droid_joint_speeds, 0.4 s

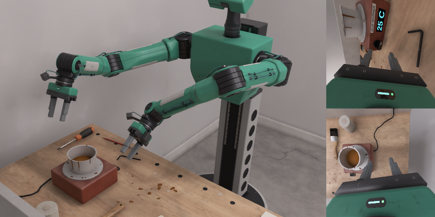R joints 82 26 -52 57 -122 87 13, 854 -278 1113, 44 8 -90, 15 -99 -1, 50. L joints 103 0 -126 92 -140 66 28, 695 -65 954, 83 0 -56, -56 1 -83, 50. Torso joints 647. Camera 1622 854 1854, -69 -55 -47, -63 77 2

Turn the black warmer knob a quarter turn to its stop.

[0.00, 0.00, 0.00, -0.01, 0.00, 0.00, 0.00, 0.55, 0.12, 0.01, 0.03, 0.22, 0.06, 0.12, 0.08, 0.55, -0.003]
